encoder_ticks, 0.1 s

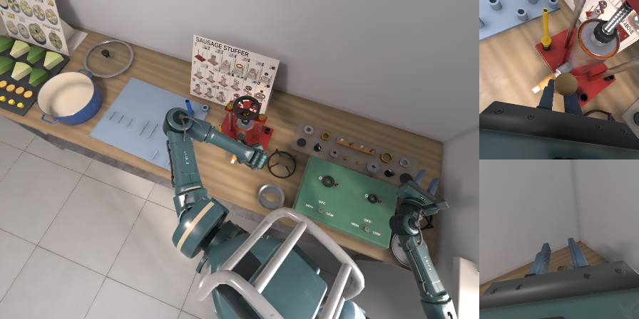R joints 72 60 -74 112 1 -55 82, 629 -283 331, 99 -6 -10, -6 -100 0, 35. L joints 101 55 -123 127 -125 93 -43, 405 323 127, 29 51 -81, 87 -50 0, 19. Torso joints 451. Base. Camera 57 96 1081, 29 20 -93, 61 -79 2
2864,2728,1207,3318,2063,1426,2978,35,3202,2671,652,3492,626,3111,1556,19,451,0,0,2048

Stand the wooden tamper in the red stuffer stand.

2865,2727,1207,3319,2062,1425,2977,35,3202,2673,651,3493,625,3110,1556,0,451,5,-17,2048
